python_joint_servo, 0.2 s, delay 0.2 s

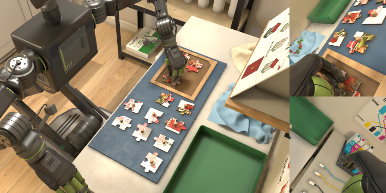R joints 79 79 -40 99 -98 94 -163, 441 -449 227, 0 0 -100, 100 0 0, 96, tips 15 -12 123, 21 106 124, 4 106 125, -13 107 122, -28 104 102. L joints 91 70 -93 125 70 -56 33, 436 220 34, 0 0 -100, -88 48 0, 6, tips 15 -36 124, 24 -58 125, 6 -56 125, -10 -41 65, -21 -40 58. Torso joints 280. Base. Camera 792 -642 1010, -32 55 -77, 86 50 0
right.servo_j([1.371, 1.371, -0.695, 1.734, -1.710, 1.635, -2.852])
right.gripper.move(0.096)
right.move_thumb(0.015, -0.012, 0.123)
right.move_index(0.021, 0.106, 0.124)
right.move_middle(0.004, 0.106, 0.125)
right.move_ring(-0.013, 0.107, 0.122)
right.move_little(-0.028, 0.104, 0.102)
left.servo_j([1.593, 1.226, -1.629, 2.184, 1.225, -0.969, 0.569])
left.gripper.move(0.006)
left.move_thumb(0.015, -0.036, 0.124)
left.move_index(0.024, -0.058, 0.125)
left.move_middle(0.006, -0.056, 0.125)
left.move_ring(-0.010, -0.041, 0.065)
left.move_little(-0.021, -0.040, 0.058)
torso.move(0.280)
base.move(0.000, 0.000, 0.000)

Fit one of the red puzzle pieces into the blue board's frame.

left.servo_j([1.620, 1.226, -1.604, 2.183, 1.270, -1.003, 0.554])
left.gripper.move(0.000)
left.move_thumb(0.015, -0.040, 0.124)
left.move_index(0.023, -0.055, 0.125)
left.move_middle(0.006, -0.054, 0.125)
left.move_ring(-0.010, -0.041, 0.063)
left.move_little(-0.021, -0.040, 0.057)
